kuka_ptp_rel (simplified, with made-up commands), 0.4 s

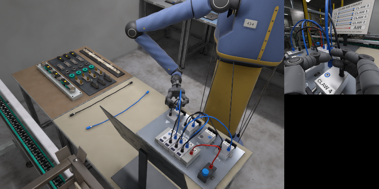R joints 21 69 -109 123 83 1 132, 476 -358 119, 98 22 0, 22 -97 -8, 2, tips 0 -15 159, 15 7 160, -15 12 160. Torso joints 870. Base. Camera 1529 -246 1087, -73 -23 -65, -31 95 2

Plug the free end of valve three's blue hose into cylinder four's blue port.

PTP_REL {A1 -14.31, A2 -4.87, A3 18.25, A4 1.41, A5 -0.54, A6 -5.65, A7 -8.13}
GRIP(0.0)
SET_middle({middle_x 0.0, middle_y -1.1, middle_z 0.3})
